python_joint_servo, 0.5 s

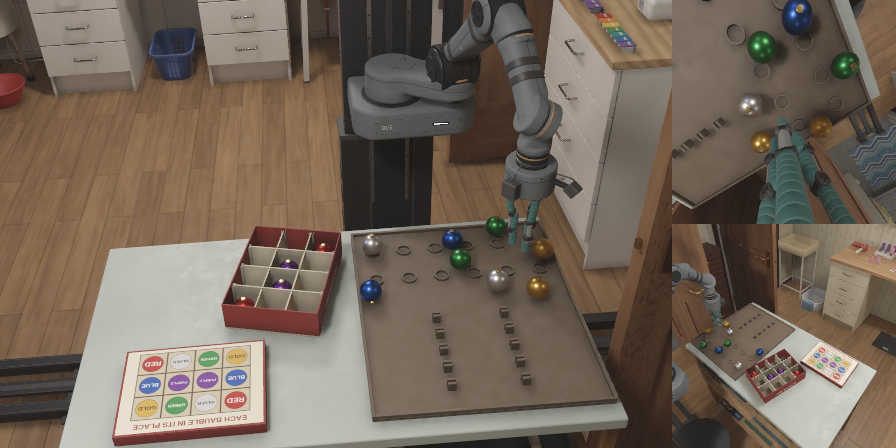R joints -57 45 37 97 -14 54 79, 526 216 108, -1 0 -100, -99 -15 1, 22. Torso joints 774. Base. Camera 1797 -216 1164, -79 3 -61, 7 100 -4
arm.servo_j([-0.997, 0.779, 0.640, 1.700, -0.245, 0.944, 1.384])
arm.gripper.move(0.022)
torso.move(0.774)
base.move(0.000, 0.000, 0.000)

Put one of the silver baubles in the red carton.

arm.servo_j([-0.905, 0.798, 0.714, 1.622, -0.257, 0.945, 1.281])
